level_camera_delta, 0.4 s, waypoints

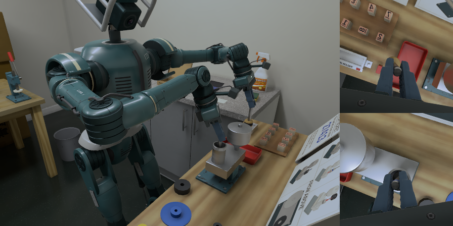R 167 389 643, 42 91 -5, -11 0 -99, 11. L 327 367 851, 34 92 -19, -49 1 -87, 11. Base. Camera 573, 0 43 90, 100 -1 0

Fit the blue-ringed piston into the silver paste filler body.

R500500501500500501533 L500499500500500500489 B500500500
